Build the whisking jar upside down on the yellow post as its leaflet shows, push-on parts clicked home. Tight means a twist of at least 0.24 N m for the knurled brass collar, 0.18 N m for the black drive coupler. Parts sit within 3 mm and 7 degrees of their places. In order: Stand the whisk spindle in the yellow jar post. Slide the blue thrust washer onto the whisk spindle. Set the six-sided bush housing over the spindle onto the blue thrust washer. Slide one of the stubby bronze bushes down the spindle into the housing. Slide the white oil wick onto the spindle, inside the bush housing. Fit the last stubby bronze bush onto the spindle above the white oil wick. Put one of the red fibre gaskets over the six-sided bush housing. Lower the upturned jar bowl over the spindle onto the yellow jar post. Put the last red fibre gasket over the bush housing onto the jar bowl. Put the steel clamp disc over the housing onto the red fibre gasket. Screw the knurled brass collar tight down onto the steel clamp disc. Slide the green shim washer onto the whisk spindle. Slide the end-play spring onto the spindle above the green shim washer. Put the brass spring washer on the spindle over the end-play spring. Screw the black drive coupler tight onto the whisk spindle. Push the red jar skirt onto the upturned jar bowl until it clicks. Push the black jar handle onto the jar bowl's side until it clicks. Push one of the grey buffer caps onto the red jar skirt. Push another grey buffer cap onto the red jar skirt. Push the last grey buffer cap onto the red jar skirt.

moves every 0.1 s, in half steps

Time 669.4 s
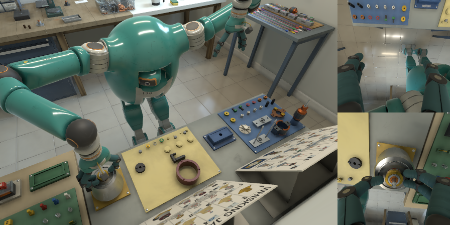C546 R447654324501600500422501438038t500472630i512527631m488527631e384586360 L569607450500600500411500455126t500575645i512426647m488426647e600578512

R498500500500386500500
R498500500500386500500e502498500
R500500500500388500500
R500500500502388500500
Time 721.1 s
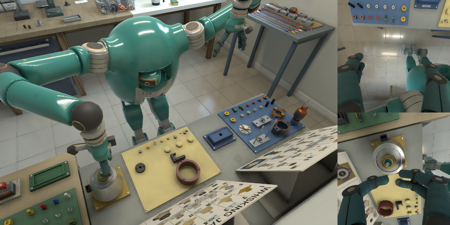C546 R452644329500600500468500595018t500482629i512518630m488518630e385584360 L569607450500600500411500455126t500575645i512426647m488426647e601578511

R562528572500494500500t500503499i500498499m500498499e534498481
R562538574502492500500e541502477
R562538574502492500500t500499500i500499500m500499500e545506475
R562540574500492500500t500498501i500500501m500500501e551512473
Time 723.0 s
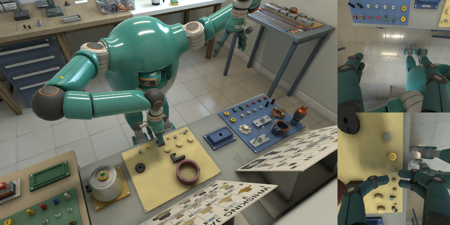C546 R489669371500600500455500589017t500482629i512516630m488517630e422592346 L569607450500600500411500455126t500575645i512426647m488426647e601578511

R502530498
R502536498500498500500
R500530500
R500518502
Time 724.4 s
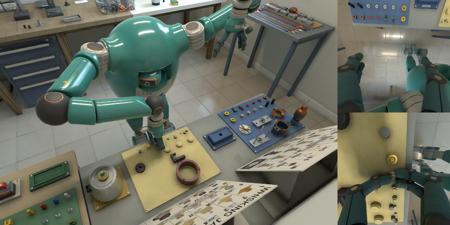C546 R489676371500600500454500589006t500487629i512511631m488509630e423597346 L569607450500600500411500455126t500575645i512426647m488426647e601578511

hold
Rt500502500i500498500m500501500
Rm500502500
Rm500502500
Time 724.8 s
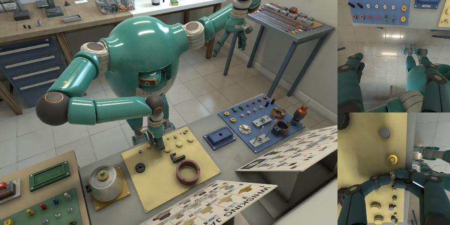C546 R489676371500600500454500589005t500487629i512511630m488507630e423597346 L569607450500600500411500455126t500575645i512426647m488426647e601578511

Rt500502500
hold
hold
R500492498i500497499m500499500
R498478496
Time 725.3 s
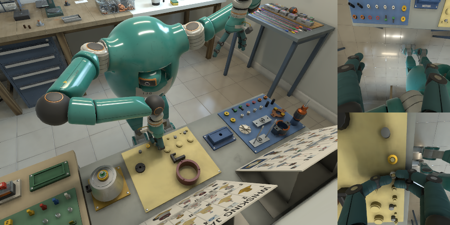C546 R489675371500600500454500589005t500488629i512511631m488507630e423597346 L569607450500600500411500455126t500575645i512426647m488426647e601578511

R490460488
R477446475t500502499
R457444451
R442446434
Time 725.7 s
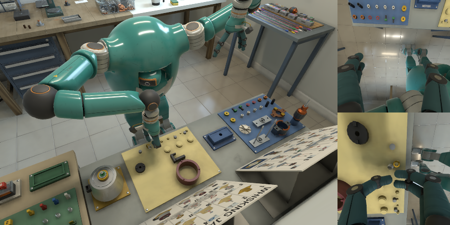C546 R484665365500600500454500589002t500489629i512509630m488507630e414591347 L569607450500600500411500455126t500575645i512426647m488426647e601578511

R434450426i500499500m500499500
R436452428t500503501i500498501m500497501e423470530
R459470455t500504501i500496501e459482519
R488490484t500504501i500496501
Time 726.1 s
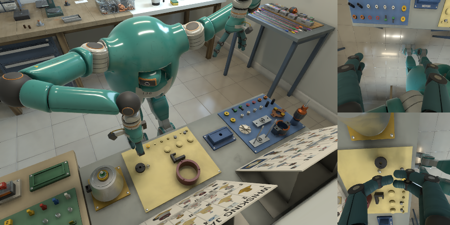C546 R472656352501600500454500589000t500491629i512508630m488505631e398586353 L569607450500600500411500455126t500575645i512426647m488426647e600577512

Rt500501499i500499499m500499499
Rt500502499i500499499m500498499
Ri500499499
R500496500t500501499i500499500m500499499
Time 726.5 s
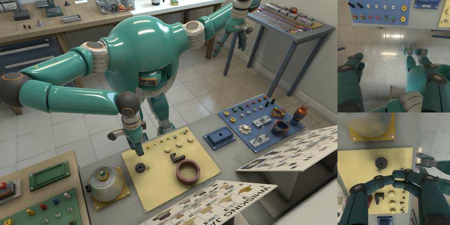C546 R472656352500600500454500589000t500494629i512505630m488504630e398586353 L569607450500600500411500455126t500575645i512426647m488426647e600577512

R504484496500496500500t500493501i500507501m500507501 L500500500
R510488490500490500500t500483501i500517501m500516500
R522530483500480500500t500479500i500521500m500521500
R529570477500474500500t500484500i500517500m500519500
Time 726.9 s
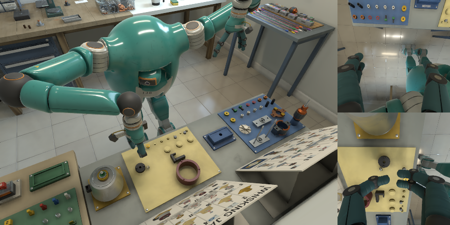C546 R474657350500600500447500585020t500480630i512518631m488516631e401587352 L569607450500600500411500455126t500575645i512426647m488426647e600577512

R525582479500476500500t500491500
R516568488500484500500
R508544496
R502522498
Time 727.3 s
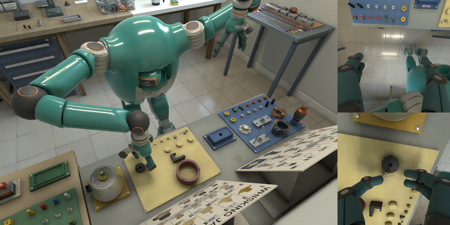C546 R478671347500600501437499578040t500471630i512527631m488528631e406595349 L569607450500600500411500455126t500575645i512426647m488426647e600577512

R500512498
R500508500
R502504500
R502500498
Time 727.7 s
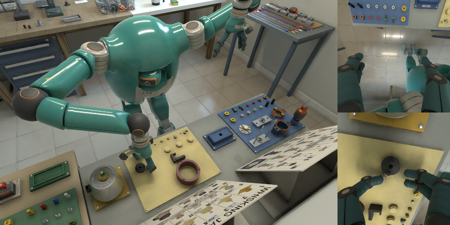C546 R478673346500600500437500578040t500471630i512528631m488528631e406596348 L569607450500600500411500455126t500575645i512426647m488426647e600577512

R504500496
R504500496
R504500496
R502500496
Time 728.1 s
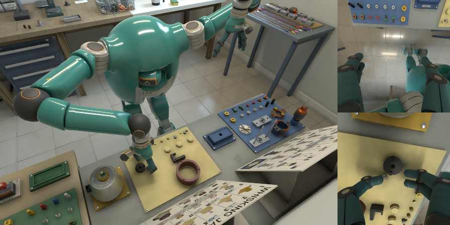C546 R479673346500600500437500578040t500471630i512528631m488528631e407596348 L569607450500600500411500455126t500575645i512426647m488426647e600577512

R502500496
R504500496
R504500496
R504500496
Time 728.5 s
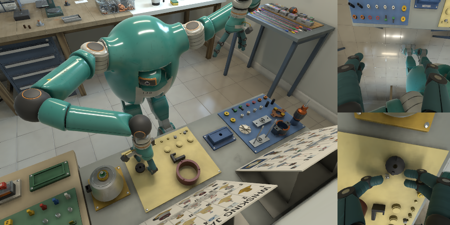C546 R479673345500600500437500578040t500471630i512528631m488528631e408596348 L569607450500600500411500455126t500575645i512426647m488426647e600577512

R504500496e504490500
R502496496e506492500
R502486498
R500476500
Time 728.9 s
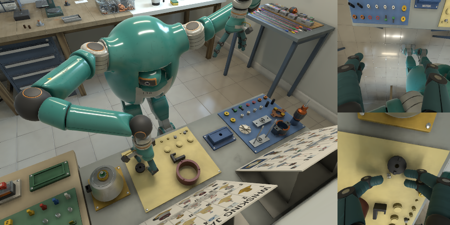C546 R480672344500600500437500578040t500471630i512528631m488528631e408595348 L569607450500600500411500455126t500575645i512426647m488426647e600577512

R498466500
R498468502
R500482502
hold
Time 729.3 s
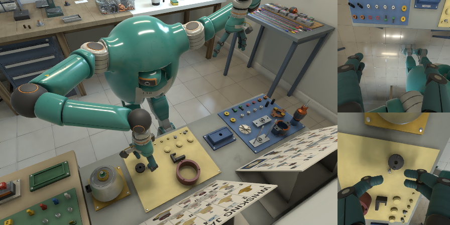C546 R480666344500600500437500578040t500471630i512528631m488528631e407592349 L569607450500600500411500455126t500575645i512426647m488426647e600577512

R500500500
hold
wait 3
R494516506500498500500
R490530512
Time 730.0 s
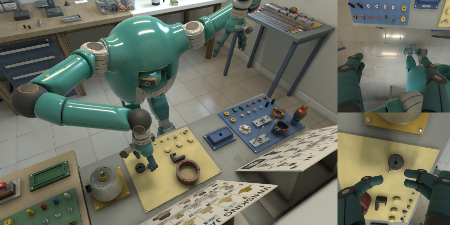C546 R480666344500600500437500578040t500471630i512528631m488528631e407593349 L569607450500600500411500455126t500575645i512426647m488426647e600577512

R490532512
R494524506
R498516502
R500510500
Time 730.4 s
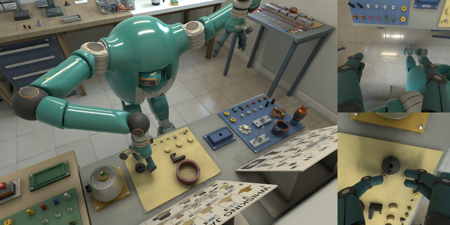C546 R478672346500600500436500577040t500471630i512528631m488528631e406595348 L569607450500600500411500455126t500575645i512426647m488426647e600577512

hold
hold
hold
R502502498
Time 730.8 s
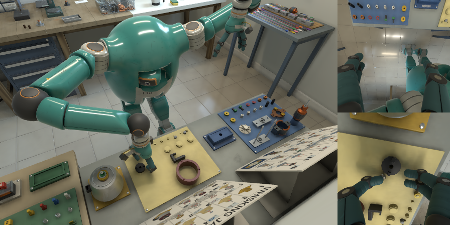C546 R478673346500600500436500577040t500471630i512528631m488528631e406595348 L569607450500600500411500455126t500575645i512426647m488426647e600577512

hold
R502502498
R502502498
R504500496t500499500
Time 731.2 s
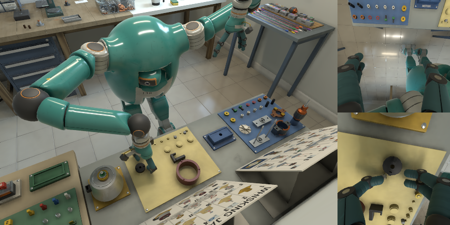C546 R478673346500600500436500577039t500472629i512528631m488528631e407596348 L569607450500600500411500455126t500575645i512426647m488426647e600577512

R504500496
R504500496
R502500496
R502500496
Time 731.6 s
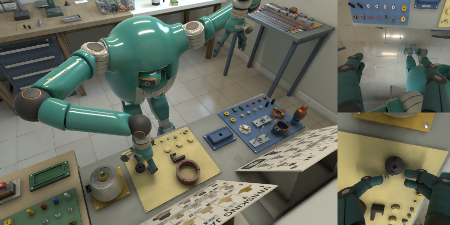C546 R479673345500600500436500577040t500471629i512528631m488528631e408596348 L569607450500600500411500455126t500575645i512426647m488426647e600577512

R504500496
R504500496
R504500496
R504498496
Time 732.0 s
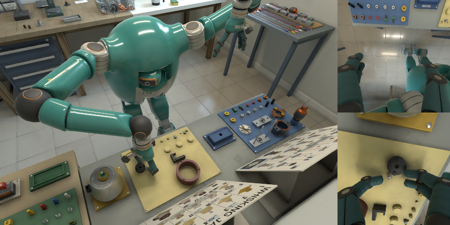C546 R480673344500600500436500577040t500471629i512528631m488528631e408596348 L569607450500600500411500455126t500575645i512426647m488426647e600577512

hold
R502488498
R500478498
R500468498
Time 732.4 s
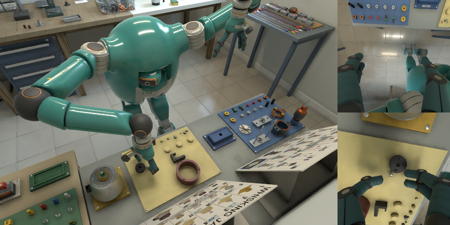C546 R480669344500600500436500577040t500471629i512528631m488528631e408595348 L569607450500600500411500455126t500575645i512426647m488426647e600577512

R498468502
R498478502
R500492500
hold
hold
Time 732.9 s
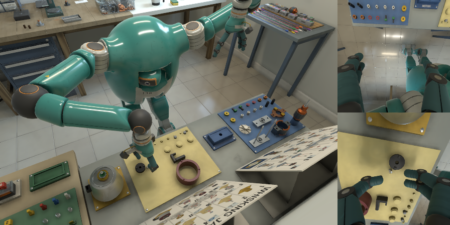C546 R480666344500600500436500577040t500471629i512528631m488528631e408593348 L569607450500600500411500455126t500575645i512426647m488426647e600577512

hold
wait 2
R496500506t500495503i500508505m500508505e500490502
R492498510502500502500t500491510i500513514m500512514e498492502
R488498512t500482516i500518515m500518515e496498502
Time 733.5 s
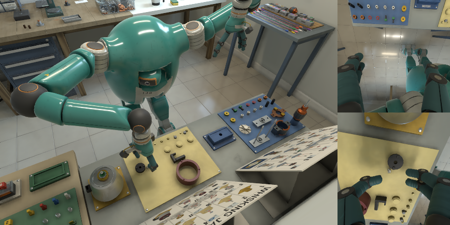C546 R479665345500600501436499577051t500466633i512535637m488535637e407592349 L569607450500600500411500455126t500575645i512426647m488426647e600577512

R488500514502500502500e492498502
R488498514502500502500i500507504m500507504
R488496512502500502500
R488498512502500502500t500499499
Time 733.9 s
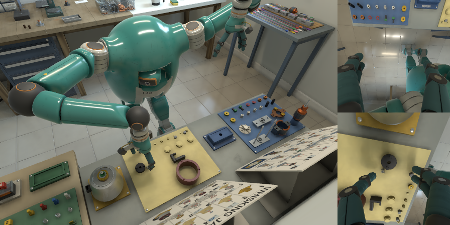C546 R477665348498600502436497577079t500452647i512548647m488548647e406591349 L569607450500600500411500455126t500575645i512426647m488426647e600577512

R490498512502500502500
R490498514502500502500
R488498512502500502500
R492500508
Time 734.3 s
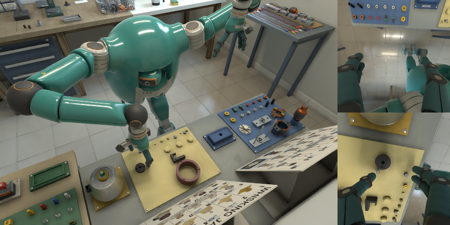C546 R475665351497600503436495577079t500451645i512548647m488548647e404591350 L569607450500600500411500455126t500575645i512426647m488426647e600577512

hold
R500500500
hold
hold
R500508500
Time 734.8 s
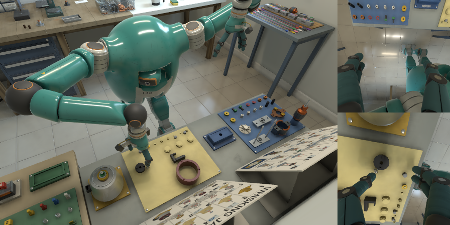C546 R474665351497600504436495577080t500451645i512548647m488548647e404591350 L569607450500600500411500455126t500575645i512426647m488426647e600577512

R502514502502502500500
R502514502
R500510502
R500508500
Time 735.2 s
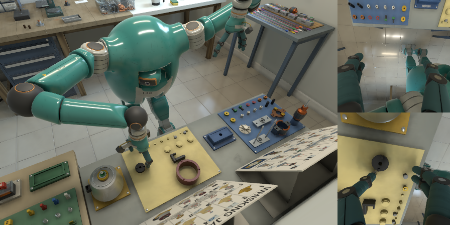C546 R474667351497600505437494578080t500451645i512548647m488548647e404592349 L569607450500600500411500455126t500575645i512426647m488426647e600577512

R500506500
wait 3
R500502500
hold
hold
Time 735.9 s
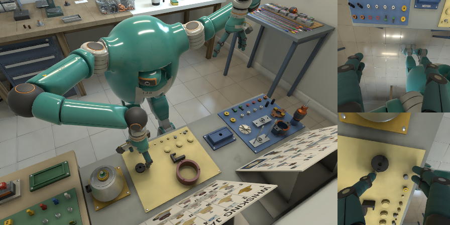C546 R474668351497600505437494578080t500451645i512548647m488548647e404593349 L569607450500600500411500455126t500575645i512426647m488426647e600577512

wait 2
R502500498t500499501
hold
R504502496
R504502496
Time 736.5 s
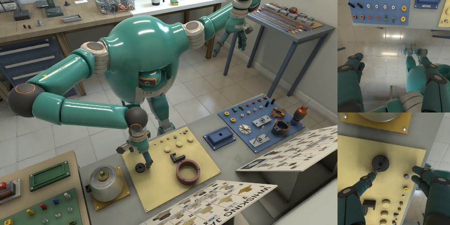C546 R475668351497600504437495578080t500451646i512548647m488548647e405593349 L569607450500600500411500455126t500575645i512426647m488426647e600577512

R504502496
hold
R502502496
R504502496
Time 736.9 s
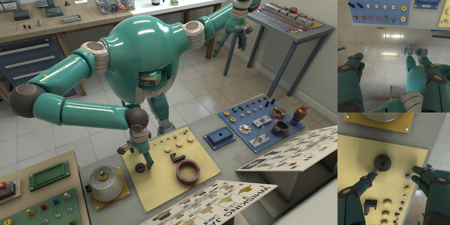C546 R475668350497600504437495578080t500450646i512548647m488548647e405593349 L569607450500600500411500455126t500575645i512426647m488426647e600577512

R504500496t500500499
R504500496
R504500496
R504500496
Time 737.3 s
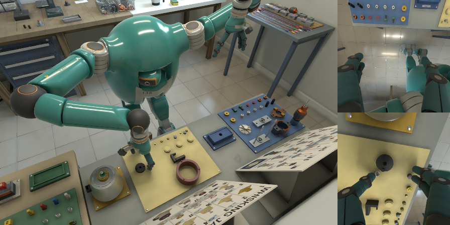C546 R476668349497600505437494578080t500450645i512548647m488548647e406593349 L569607450500600500411500455126t500575645i512426647m488426647e600577512

R504494496
R502488496
R502480496
R500476498
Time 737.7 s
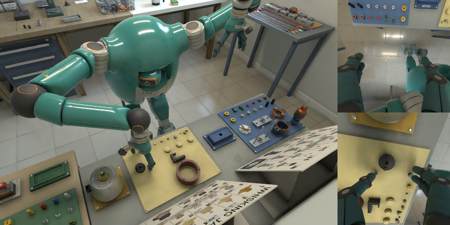C546 R477666348497600505437494578080t500450645i512548647m488548647e406592349 L569607450500600500411500455126t500575645i512426647m488426647e600577512

R500482500
hold
hold
hold
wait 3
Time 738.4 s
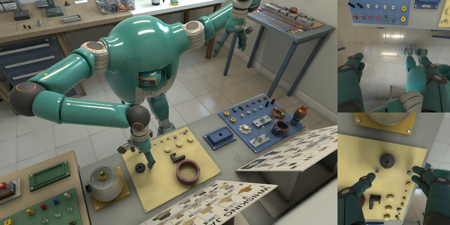C546 R477664348497600505437494578080t500450645i512548647m488548647e406591349 L569607450500600500411500455126t500575645i512426647m488426647e600577512

R506492494498510500500t500508496i500492495m500492495
R514486488498522500500t500512491i500488490m500489490
R522494481496536498500t500511490i500487486m500487486
R525508477496548498500t500513488i500489488m500489488e522498495
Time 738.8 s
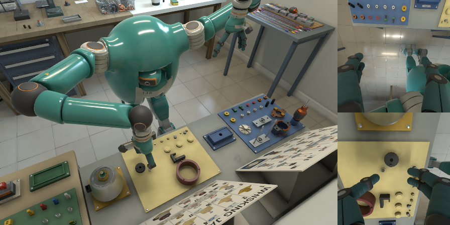C546 R480662346498600503450496586057t500461638i512536638m488536638e408591349 L569607450500600500411500455126t500575645i512426647m488426647e600577512

R527516477494554498500i500490493m500489493
R529516477494552498500i500490497m500490497
R522524483496538498500t500502498i500489499m500489499
R512528490498522498500t500502500i500493500m500494500
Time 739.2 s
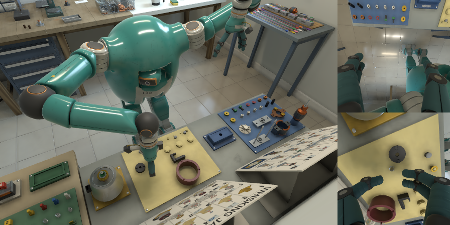C546 R485667341500600500485500599034t500471629i512522631m488522631e413592347 L569607450500600500411500455126t500575645i512426647m488426647e600577512

R504520496498510500500t500505500i500495500m500495500
Rt500507500i500496500m500495500
R500500500500500500500t500505500
R500500500t500504500
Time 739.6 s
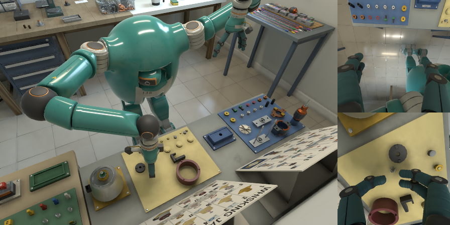C546 R486669341500600500487500599023t500477630i512518631m488517631e414594347 L569607450500600500411500455126t500575645i512426647m488426647e600577512

Rt500504500
Rt500504500i500499500
Rt500500499m500499499
Rt500501499i500498499
Ri500499500
Rt500502500m500499500
R500502500t500502501i500501501m500501501
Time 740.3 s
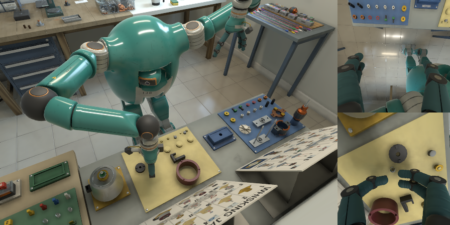C546 R486669341500600500487500599018t500481629i512516630m488516630e414594347 L569607450500600500411500455126t500575645i512426647m488426647e600577512

R500516496i500501500
R500530494
R500536496
R500530500500500498500
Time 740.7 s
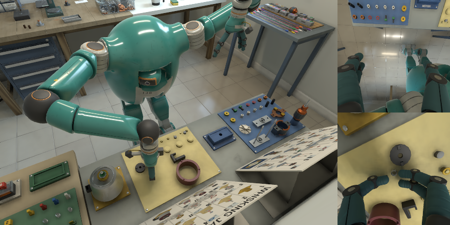C546 R486674340500600500487500599018t500482630i512517630m488517631e415596347 L569607450500600500411500455126t500575645i512426647m488426647e600577512

R500518502
hold
R500502500
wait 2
Rt500505500i500495500m500495500
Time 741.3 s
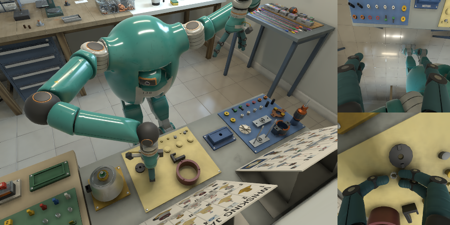C546 R486676340501600500487500599017t500482629i512517630m488516631e414597347 L569607450500600500411500455126t500575645i512426647m488426647e600577512

hold
Rm500495500
Rt500503500i500495500m500495500
Rt500503500i500495500m500495500
